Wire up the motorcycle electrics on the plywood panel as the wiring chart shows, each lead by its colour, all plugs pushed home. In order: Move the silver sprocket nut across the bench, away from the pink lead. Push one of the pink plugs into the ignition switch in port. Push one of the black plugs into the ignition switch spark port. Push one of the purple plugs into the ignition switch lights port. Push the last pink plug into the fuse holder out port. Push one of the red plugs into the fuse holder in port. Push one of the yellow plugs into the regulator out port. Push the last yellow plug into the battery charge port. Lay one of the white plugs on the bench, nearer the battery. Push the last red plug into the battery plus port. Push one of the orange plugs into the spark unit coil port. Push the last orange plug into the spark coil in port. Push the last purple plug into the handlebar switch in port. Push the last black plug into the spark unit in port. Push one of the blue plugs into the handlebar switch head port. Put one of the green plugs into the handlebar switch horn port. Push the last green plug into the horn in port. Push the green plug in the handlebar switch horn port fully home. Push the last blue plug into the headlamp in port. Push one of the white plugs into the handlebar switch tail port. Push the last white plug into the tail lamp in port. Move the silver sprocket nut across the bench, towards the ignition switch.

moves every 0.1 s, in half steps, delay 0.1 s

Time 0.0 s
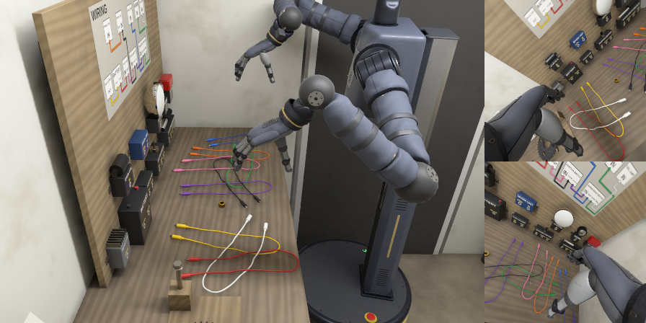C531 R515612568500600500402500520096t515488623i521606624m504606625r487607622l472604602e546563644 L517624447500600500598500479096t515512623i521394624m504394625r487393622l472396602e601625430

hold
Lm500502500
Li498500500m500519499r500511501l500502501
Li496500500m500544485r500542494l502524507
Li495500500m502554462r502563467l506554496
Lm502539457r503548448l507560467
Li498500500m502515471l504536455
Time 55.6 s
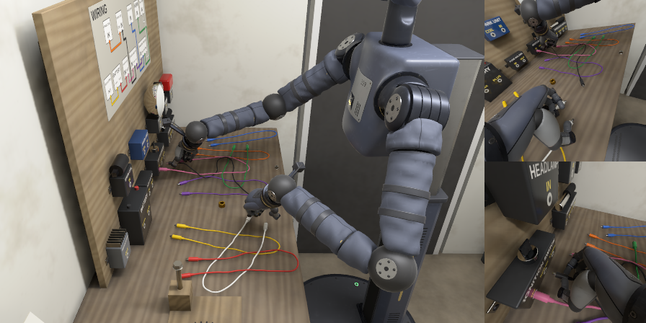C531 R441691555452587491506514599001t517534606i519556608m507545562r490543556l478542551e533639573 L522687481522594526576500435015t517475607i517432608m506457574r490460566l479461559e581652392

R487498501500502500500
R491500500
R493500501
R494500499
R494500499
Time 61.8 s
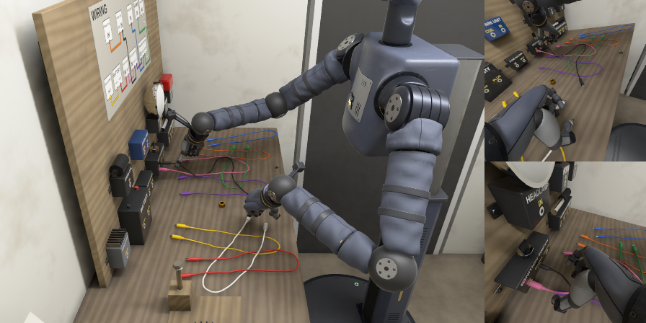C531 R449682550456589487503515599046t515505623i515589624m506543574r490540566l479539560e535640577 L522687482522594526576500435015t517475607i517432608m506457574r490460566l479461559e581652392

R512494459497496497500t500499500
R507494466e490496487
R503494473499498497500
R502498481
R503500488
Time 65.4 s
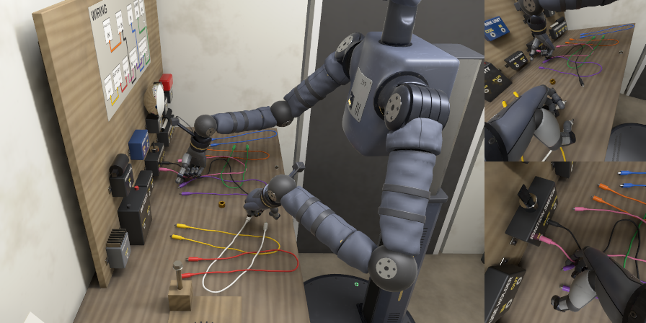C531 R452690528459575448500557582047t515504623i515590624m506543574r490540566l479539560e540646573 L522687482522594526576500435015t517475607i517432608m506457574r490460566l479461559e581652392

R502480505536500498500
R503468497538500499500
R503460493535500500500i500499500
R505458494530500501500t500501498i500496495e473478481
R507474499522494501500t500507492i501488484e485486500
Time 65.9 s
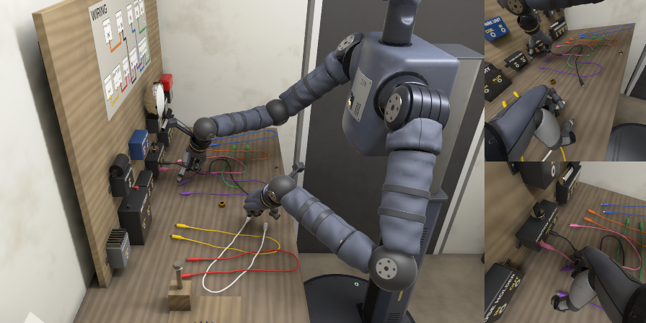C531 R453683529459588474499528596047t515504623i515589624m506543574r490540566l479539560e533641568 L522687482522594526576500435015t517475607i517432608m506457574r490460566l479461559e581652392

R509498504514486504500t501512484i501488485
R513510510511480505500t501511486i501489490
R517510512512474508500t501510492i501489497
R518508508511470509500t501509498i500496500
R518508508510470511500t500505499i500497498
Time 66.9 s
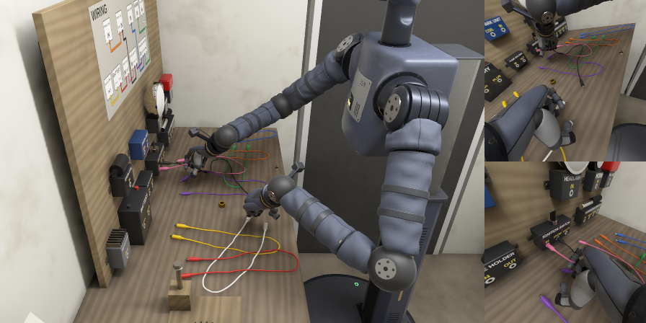C531 R458686534457587475456503590017t517526606i517573608m506543573r490540566l479539560e542642586 L522687482522594526576500435015t517475607i517432608m506457574r490460566l479461559e581652392

R514504504502490505500t500501501i499501500r500500501
R511502500t500498501i500496499m500501502r500500501l500500501
Rt501507497i502485495m500501498r500500498l501500498
R506498501502500501500t500500499i500497499m500501500r500500499l501500500
Rt501508497i501491496m500500499r500500498l501500499
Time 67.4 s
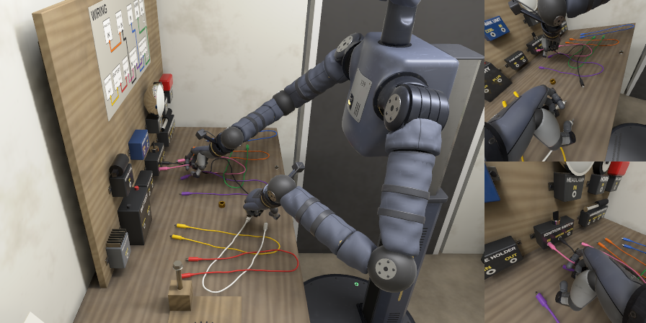C531 R459687535456586474450501586010t518531604i518569607m506543572r490540565l479539558e544642589 L522687482522594526576500435015t517475607i517432608m506457574r490460566l479461559e581652392

Rt500497502i499500500m500500502r500500501l500500501
Rt500500501i501493498m500500501r500501500l500500499
Rt500507497i502485494m500500498r500501498l500500498
Rt500501500i500495498m500500501r500500501l500500501
Rt501506498i501491496m500500499r500500499l500500499
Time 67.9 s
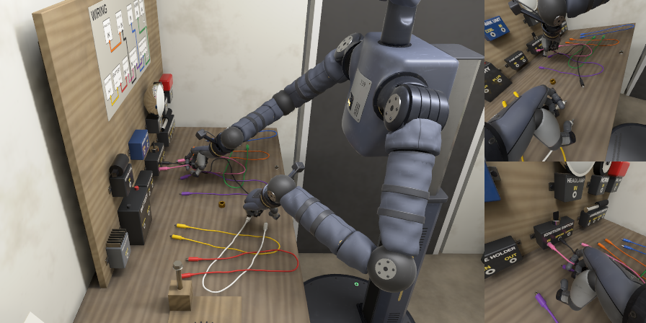C531 R459687535456586474450500586003t518536603i518565607m506543572r490541564l479539557e544641589 L522687482522594526576500435015t517475607i517432608m506457574r490460566l479461559e581652392

Rt499492503i499501501m500501503r500500502l500500502
hold
Rt499493502m500501503
Ri500497500
Rt500493501i499502499
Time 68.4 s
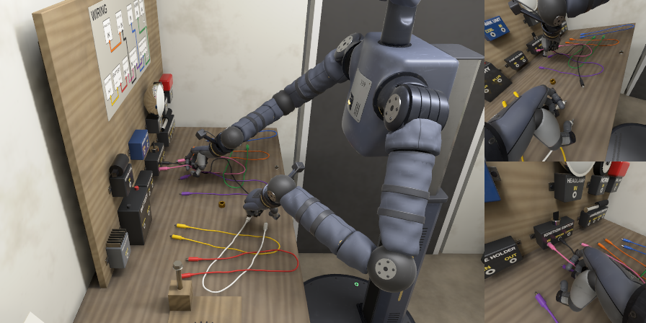C531 R459687535456586474449500586012t517529606i517569609m506544575r490541566l479539560e544641589 L522687482522594526576500435015t517475607i517432608m506457574r490460566l479461559e581652392

R506498501t498485502i497511499m500500499
R504498502t498487503i497513500
R502498505t499492502i498511501m500499499
R499500508i498506501m500499499
R496500509
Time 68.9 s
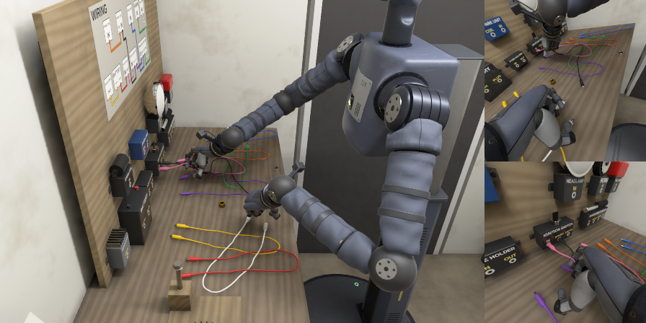C531 R459687536456586474450500586035t516514609i515584610m506544574r490541566l479539560e544641589 L522687482522594526576500435015t517475607i517432608m506457574r490460566l479461559e581652392

R495500511i499500500
R495500511i500497500
R496500509i501495500
R496500509
R494500508
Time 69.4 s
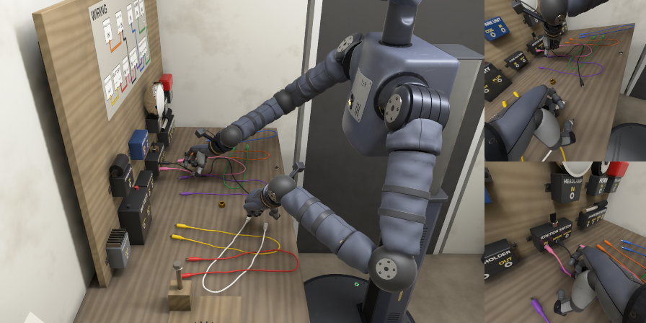C531 R458687539456586474450500587034t516514609i515581611m506543574r490541566l479539560e544641590 L522687482522594526576500435015t517475607i517432608m506457574r490460566l479461559e581652392

R495500506
hold
hold
hold
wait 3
R499492502501502498500t501504497i501495497
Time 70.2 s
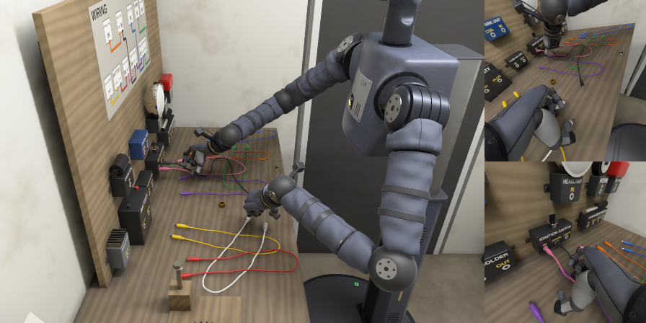C531 R457687540456586474450500587033t516514609i515580611m506543574r490541566l479539560e544641591 L522687482522594526576500435015t517475607i517432608m506457574r490460566l479461559e581652392

R499486502502506496500
R497480503503510493500t500504498
R492478507505514489500t500505499i500495499
R488482512506516487500i500495500
R486490516507516485500t501503500i501495500
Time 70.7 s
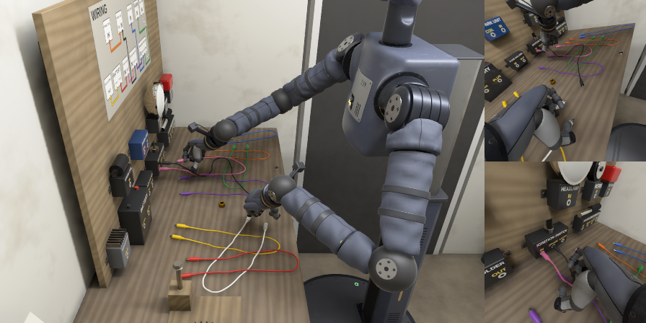C531 R456683542460590482459500591022t516521606i517572607m506543574r490541566l479539560e540639587 L522687482522594526576500435015t517475607i517432608m506457574r490460566l479461559e581652392

R483496519506514487500t501502500i501495500
R483500519503512488500i500495500
R486502518501508492500t500502500i500495500
R490504513502504496500t500503500i500495500
R493504510501504498500t500504500i500495500
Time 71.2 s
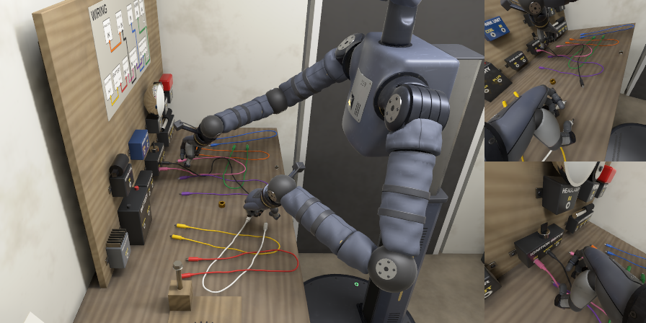C531 R452683547467594488468501595014t517525606i518565608m506543574r490541566l479539560e536637583 L522687482522594526576500435015t517475607i517432608m506457574r490460566l479461559e581652392

R495502506t501504500i501495500e494492499
Rt501504500i501495500
R499500502t500504500i500495500
R502502501501500498500t500504500i500497500
R500500500t500504500
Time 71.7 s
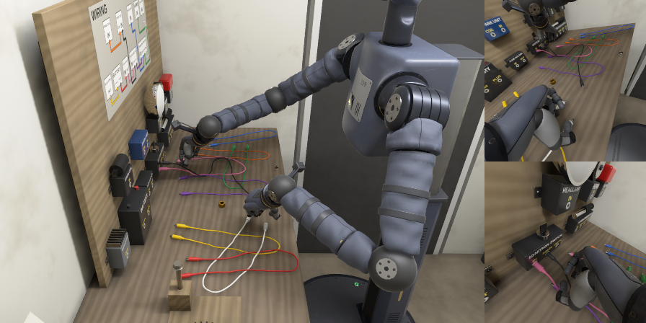C531 R451683548468594489469501595004t518531607i518557608m506543574r490541566l479539560e535636583 L522687482522594526576500435015t517475607i517432608m506457574r490460566l479461559e581652392

Rt500504500
R500502500t500504500
R500512500t500504500
R502522501t500502498i501496498r500500499l500500499
R502530501t500501500i500499500r500499500l501500500
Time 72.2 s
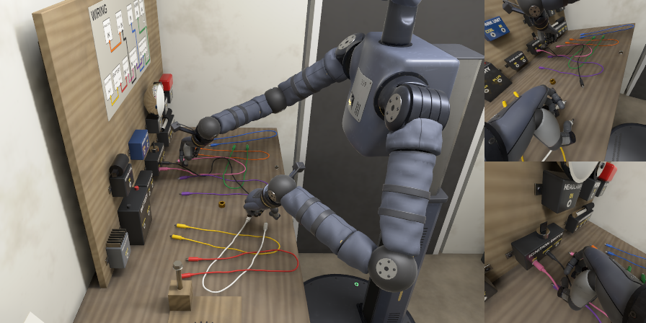C531 R451686548468594489469501595000t518537606i519556607m506543574r490541566l478539559e535637582 L522687482522594526576500435015t517475607i517432608m506457574r490460566l479461559e581652392

R500532500t500501499i500497499r500500499
R500530500t500500501i500501501r500500501
R501530498
R500528500
R500522500t500496500i499505500
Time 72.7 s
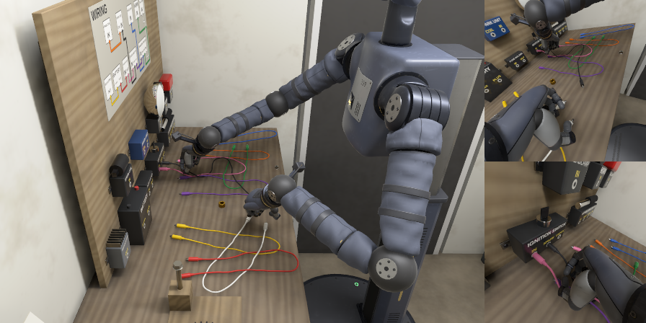C531 R451694547468594489469501595000t518537606i519556608m506543574r490540566l479539560e536639580 L522687482522594526576500435015t517475607i517432608m506457574r490460566l479461559e581652392

R503512499t500492501i498511500
R503506497i498512499
R504502500t500494500i499509499
R506502501i499505500
R506500501t499497499
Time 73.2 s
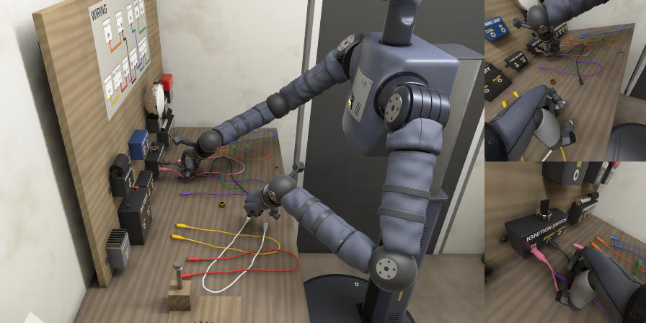C531 R452696547468594489469500595013t518528607i517569607m506543574r490540567l479539560e537641580 L522687482522594526576500435015t517475607i517432608m506457574r490460566l479461559e581652392

R505500498i499500501
Ri500499501
R504500500i500498500
Rt500500501i500497500
Rt500501500i500497500
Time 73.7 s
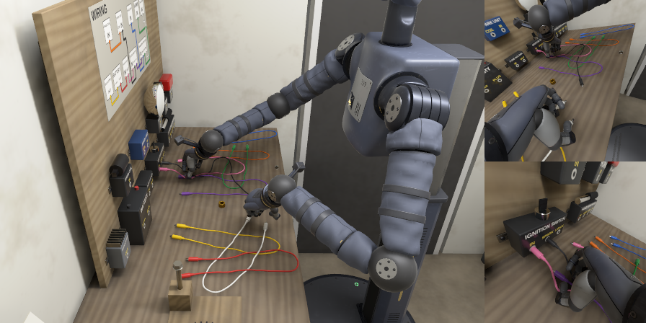C531 R453696547468594489469501595014t517527606i517568608m506543574r490540567l479539560e538641580 L522687482522594526576500435015t517475607i517432608m506457574r490460566l479461559e581652392

hold
Rt500502500i500498500
hold
hold
hold
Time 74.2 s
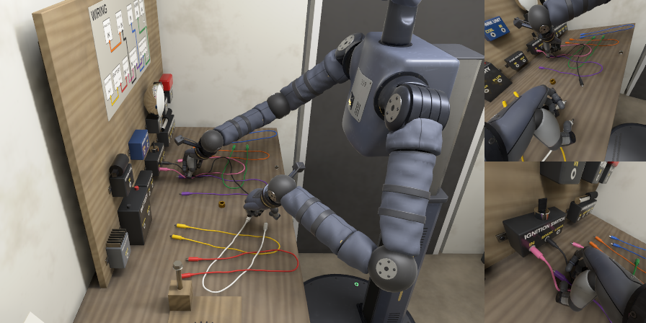C531 R453696547468594489469501595010t517529606i517565608m506543574r490540567l479539560e538641580 L522687482522594526576500435015t517475607i517432608m506457574r490460566l479461559e581652392

R499502497
R499506497502500501500
R500508496
R500512496
R501516498
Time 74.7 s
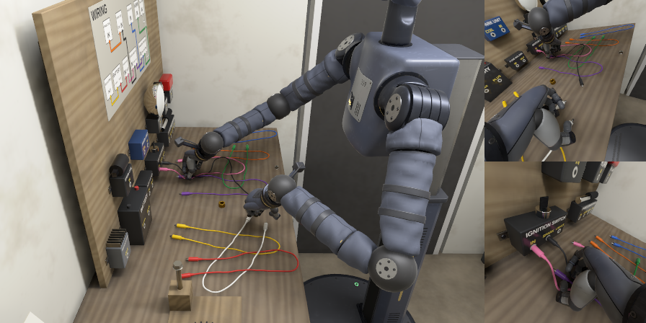C531 R453697547467594490469500595010t517529606i517565608m506543574r490540567l479539560e538641579 L522687482522594526576500435015t517475607i517432608m506457574r490460566l479461559e581652392

R500518500
R500516500e502500501
R502512501t500499500e499498502
R502508501
Rt500498501
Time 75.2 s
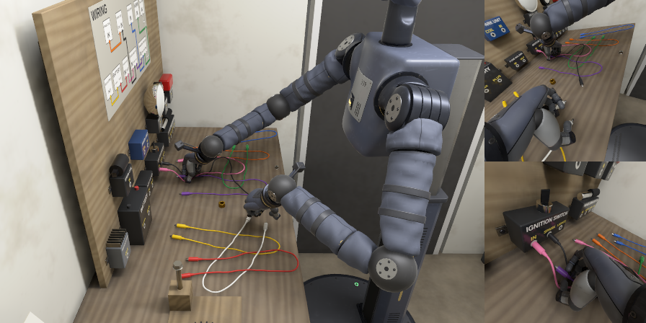C531 R453700547467594490469499595009t518530606i518565607m506543574r490540567l479539560e537641578 L523687482522594526576500435015t517475607i517432608m506457574r490460566l479461559e581652392

hold
Rt500502501i500496501
Rt499504501
Rt499504500i500498500
Ri500501500
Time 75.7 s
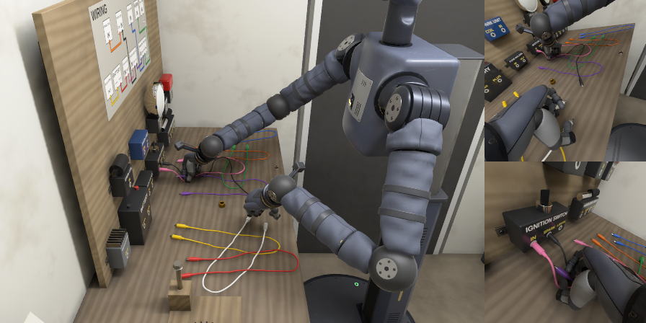C531 R452700547467594490469499595005t518533607i518563608m506543574r490540567l479539560e537641578 L523687482522594526576500435015t517475607i517432608m506457574r490460566l479461559e581652392

Rt500502500
Rt500502500
Rt500502500
Rt500502500
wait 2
Rt499501500
hold
Rt500497499
Rt500500498i500497499r500500499l500500499
Rt499500500i500497500l499500500
Rt500502501i500496501
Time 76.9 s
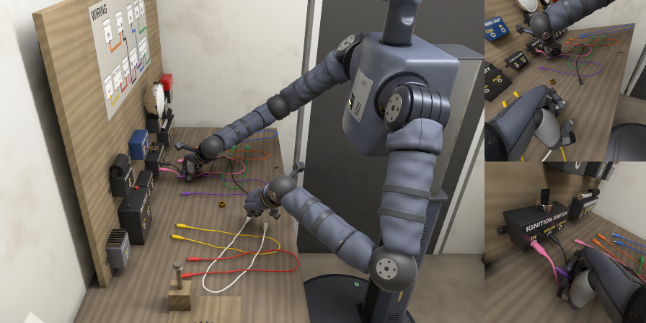C531 R453700547467594490469499595003t518536605i518564607m506543574r490540566l479539559e537641578 L523687482522594526576500435015t517475607i517432608m506457574r490460566l479461559e581652392

R503506499t500502501i499501501
Rl501500500
hold
hold
Rt500501500
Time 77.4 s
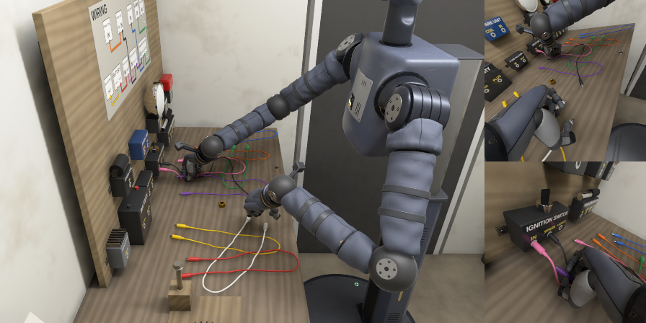C531 R453700546467594490469499595000t518538606i518564607m506543574r490540566l479539559e537642578 L523687481522594526576500435015t517475607i517432608m506457574r490460566l479461559e581652392

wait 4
Rt500497500
Rt501501498i501496499m500500499r500500499l500500499
Rt500499500i500497501m500500501r499500500l499500500
Rt500501501i500498501m500500501l500500501
Ri499502501r500500501l500500501
hold
